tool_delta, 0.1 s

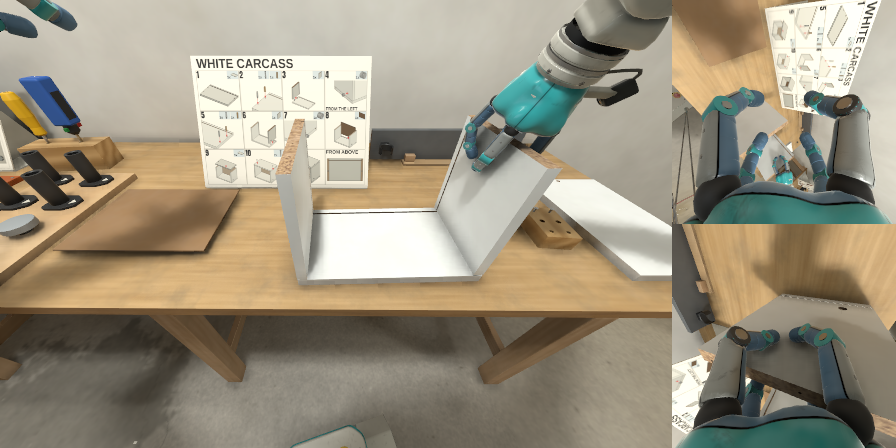R 227 155 322, -6 93 37, -67 24 -70, 18, tips 0 -16 120, 17 0 122, 0 16 123, -16 0 122. L -263 -20 290, 23 78 59, -60 -36 71, 61, tips 0 37 123, 37 0 123, 0 -37 124, -37 0 123. Base. Head -15 42. Camera 323, 0 67 74, 100 0 0

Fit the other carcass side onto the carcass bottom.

R502519493504505515486t500533470i455500447m500455446r544500448 L500500500500500500501t500500500i500500500m500500500r500500500 B500500500 E501500
